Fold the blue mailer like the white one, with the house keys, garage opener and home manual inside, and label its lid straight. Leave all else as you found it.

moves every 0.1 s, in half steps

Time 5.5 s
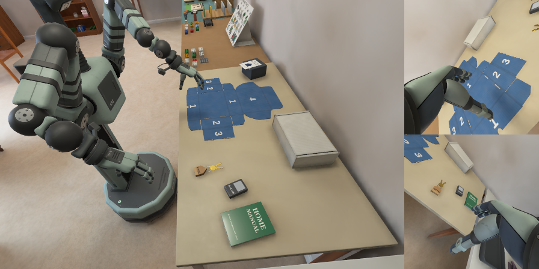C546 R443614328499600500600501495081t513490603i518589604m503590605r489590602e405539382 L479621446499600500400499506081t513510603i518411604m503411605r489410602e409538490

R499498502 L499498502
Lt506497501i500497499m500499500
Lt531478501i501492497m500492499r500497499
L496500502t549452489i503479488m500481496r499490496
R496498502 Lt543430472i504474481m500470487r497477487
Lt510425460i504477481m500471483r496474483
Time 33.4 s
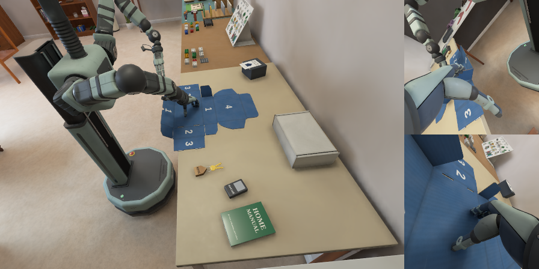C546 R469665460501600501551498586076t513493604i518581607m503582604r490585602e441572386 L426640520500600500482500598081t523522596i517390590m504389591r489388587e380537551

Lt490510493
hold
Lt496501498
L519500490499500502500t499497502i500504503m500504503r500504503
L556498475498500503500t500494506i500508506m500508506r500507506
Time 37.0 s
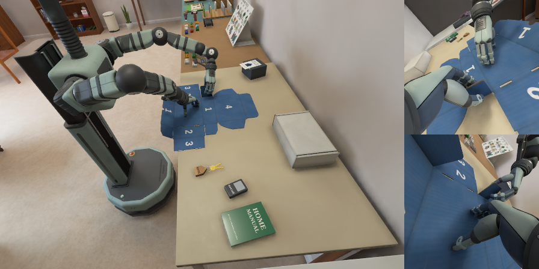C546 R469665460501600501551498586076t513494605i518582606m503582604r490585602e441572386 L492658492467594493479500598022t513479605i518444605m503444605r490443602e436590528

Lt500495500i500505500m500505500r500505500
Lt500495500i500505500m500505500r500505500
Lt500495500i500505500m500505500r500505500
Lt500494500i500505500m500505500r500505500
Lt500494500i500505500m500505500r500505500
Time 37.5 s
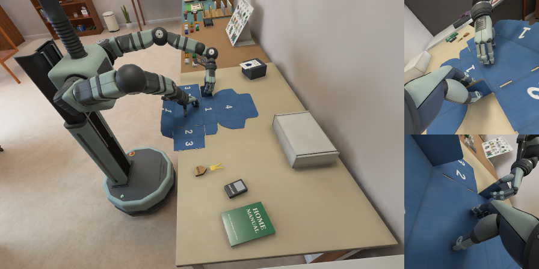C546 R469665460501600501551498586076t513494605i518582606m503582604r490585602e441572386 L492658492467594493479500598007t513472605i518452606m503452606r490451602e436590528

Lt500494500i500506500m500505500r500505500
Lt500494500i500506500m500506500r500505500
Lt500495498i500502499m500501499r500501500
Lt501486494i499506496m500503497r500503499
Lt502478490i499509495m500505496r501504498
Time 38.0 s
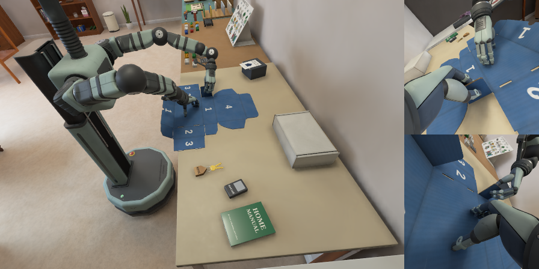C546 R469665460501600501551498586076t513494605i518582606m503582604r490585602e441572386 L492658492467594493479500598000t513468604i517457605m503455605r489453603e436590528

Lt503478490i499510495r501505498
Lm501507497
hold
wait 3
L499498502
hold
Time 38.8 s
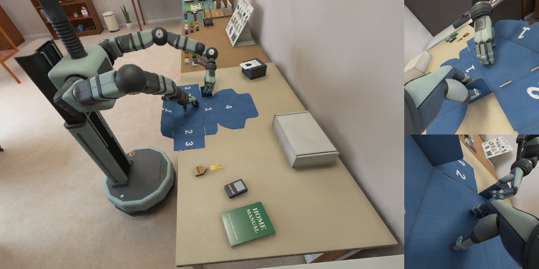C546 R469665460501600501551498586076t513494605i518582606m503582604r490585602e441572386 L492658492467594493479500598000t513467604i517457604m504455605r490453603e436590528

hold
hold
L489492498504502486500
L477488496505506471500
L470488496507506465500e475410523
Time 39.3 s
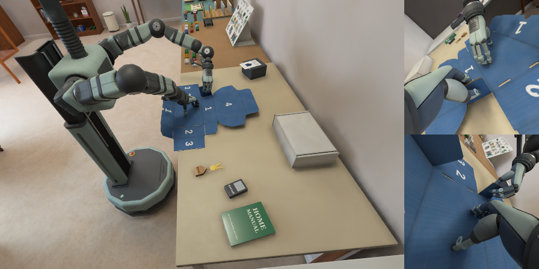C546 R469665460501600501551498586076t513493604i518582606m504582604r490585602e441572386 L490657492480598496482500598000t512467604i517457604m504455605r490454603e434581530

L467490497506506466500
L465492496506508466500
L466494494506508466500
L466498494506508466500
L464502495506508466500
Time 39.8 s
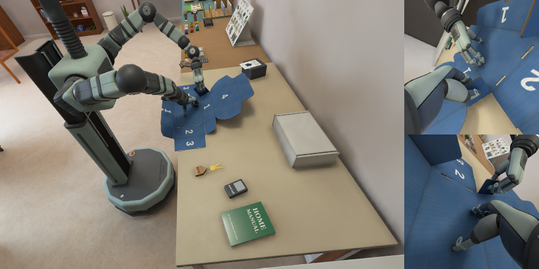C546 R469665460501600502550498586077t513493604i518582606m505581604r490585602e441572386 L483655492514599502488500599000t512467604i517457605m504456605r490455602e426562533

L464508495504508465500
L464512495503508467500
L465516496503506467500
L465522496503502467500
L467526497503502467500
